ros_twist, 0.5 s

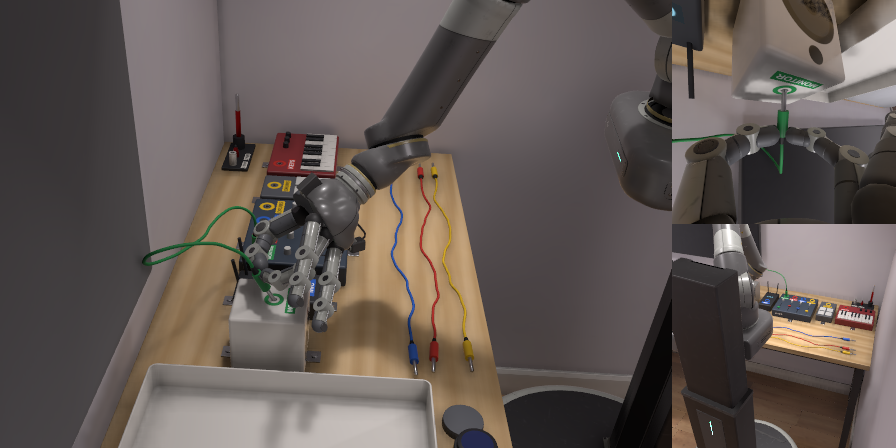R 666 344 959, 60 59 -55, -65 76 10, 6, tips 0 -18 158, 30 126 156, 0 12 160, -30 126 156. Base. Camera 436 1126 1564, 13 -83 -54, -98 -18 4

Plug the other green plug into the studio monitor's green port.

twist: {linear: {x: -0.015, y: -0.010, z: 0.000}, angular: {x: -0.10, y: 0.12, z: 0.01}}
gripper: {position: 0.000}
thumb: {thumb_x: 0.000, thumb_y: 0.000, thumb_z: 0.000}
index: {index_x: 0.000, index_y: 0.000, index_z: 0.000}
middle: {middle_x: 0.000, middle_y: 0.000, middle_z: 0.000}
ring: {ring_x: 0.000, ring_y: 0.000, ring_z: 0.000}
cmd_vel: {linear: {x: 0.000, y: 0.000}, angular: {z: 0.000}}
